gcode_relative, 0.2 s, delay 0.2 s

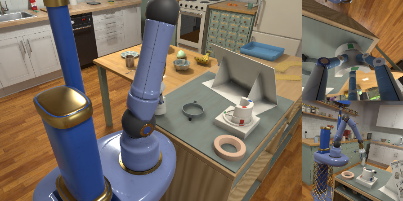R 362 222 104, 18 24 -95, 14 95 27, 24, tips 0 -21 146, 18 9 146, -17 10 147. Base. Camera -309 -431 716, 59 60 -55, 71 -71 -1

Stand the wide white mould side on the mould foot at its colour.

G91 G1 X39.0 Y-24.0 Z6.8 A0.3 B0.4 C-11.2 S8.4
M100 (thumb) 0.0 2.1 -0.9
M100 (index) -2.9 -1.2 -1.6
M100 (middle) 2.5 -2.0 -2.4
